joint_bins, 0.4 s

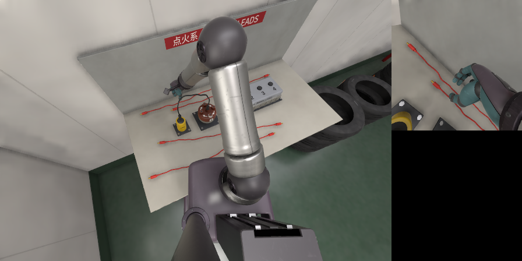R joints -22 45 1 98 -118 -7 109, 559 249 138, -5 -3 -100, 83 56 -6, 28, tips 15 25 125, 23 68 126, 6 68 125, -10 40 66, -21 40 59. Torso joints 823. Base. Camera 4 154 837, 43 -1 -90, -2 -100 0

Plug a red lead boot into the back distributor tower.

163 156 176 120 126 163 138 75 128 128 128 128 128 128 128 128 128 128 128 128 128 128 128 128 128 128 128
